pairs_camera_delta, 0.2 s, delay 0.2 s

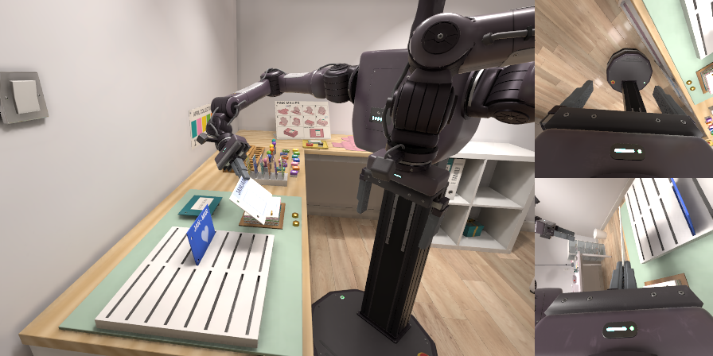R -66 -2 778, 43 76 -49, -62 65 45, 1. L 221 79 484, 3 86 52, -61 -39 69, 110. Base. Camera 465, 3 -93 -36

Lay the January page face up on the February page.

R: position x=+11 y=-16 z=+100 rotation rx=+0.4 ry=+8.0 rz=-16.1 grip=-1 | L: position x=+0 y=+0 z=+0 | base forward=+0 left=+0 turn_left=+0.0
